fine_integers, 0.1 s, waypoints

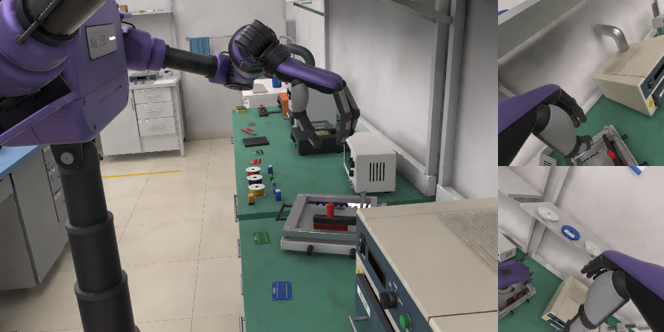R 631 -209 1599, 0 0 -100, 100 0 0, 168, tips 26 -19 216, 37 182 218, 7 183 219, -22 184 213, -49 181 180. L 695 22 1188, 16 -6 -98, -93 31 -17, 40, tips 26 -49 218, 37 -115 220, 7 -115 220, -22 -116 213, -48 -120 191. Camera 441 -1163 1538, 2 94 -33, 100 -5 -7
63052,-20881,159866,22224,22191,-15,16800,2616,-1851,21619,3688,18237,21831,693,18313,21928,-2193,18383,21280,-4909,18075,18002,69479,2183,118760,-17698,24655,-2195,4035,2631,-4881,21756,3665,-11530,21980,676,-11542,21950,-2168,-11567,21254,-4811,-11958,19127

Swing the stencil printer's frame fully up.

63044,-20965,161295,22218,22185,-30,16800,2613,-1849,21619,3689,18233,21832,691,18310,21930,-2195,18378,21282,-4909,18071,18004,69500,2186,120268,-17636,24622,-2168,4071,2625,-4894,21755,3662,-11536,21978,697,-11560,21954,-2165,-11573,21250,-4826,-11943,19129
